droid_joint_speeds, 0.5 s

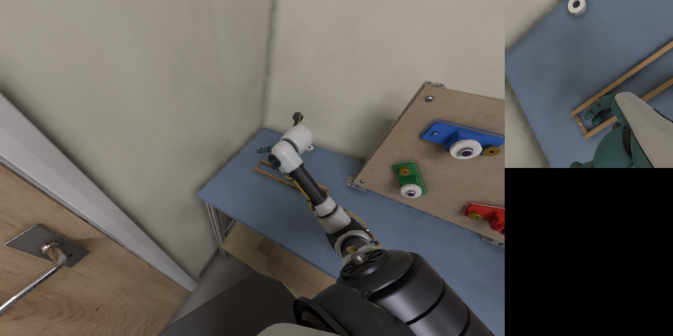R joints 17 37 122 30 -99 148, 515 -365 923, 76 39 -52, -16 -66 -73, 62, tips 15 8 124, 24 85 125, 6 85 125, -10 40 66, -21 39 60. Torso joints 284. Base. Head -30 42. Camera 105 -47 1383, 59 -37 -72, -50 -87 4

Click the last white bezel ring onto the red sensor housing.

[0.19, 0.00, -0.34, -0.16, 0.08, -0.43, 0.36, 0.000, 0.000, 0.000, 0.000, 0.000, 0.000, 0.000, 0.000, 0.000, 0.000, 0.000, 0.000, 0.000, 0.000, 0.000, 0.000, 0.000, 0.000, -0.002, 0.00, 0.00]
